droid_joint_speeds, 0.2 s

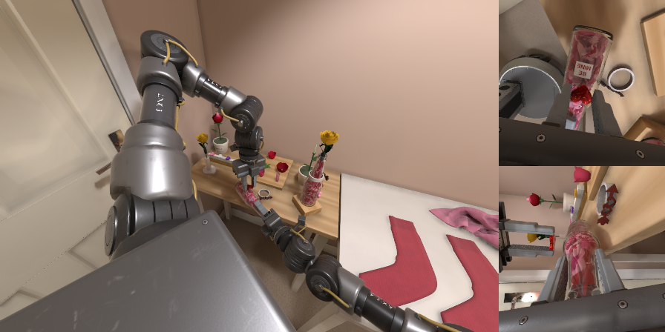R joints 59 -13 -109 83 14 -17 -45, 359 359 51, 12 98 -15, 30 -18 -94, 37. L joints -33 123 17 129 -56 11 48, 367 437 101, -3 -4 -100, 99 -13 -2, 28. Torso joints 620. Base. Head 54 39. Camera 101 69 567, 46 63 -63, 81 -59 0

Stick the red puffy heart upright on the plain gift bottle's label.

[0.00, 0.00, 0.00, 0.00, 0.00, 0.00, 0.00, 0.75, -0.15, 0.01, 0.02, 0.00, 0.08, -0.12, 0.02, 0.78, 0.000, 0.000, 0.000, 0.00, 0.00, 0.00]
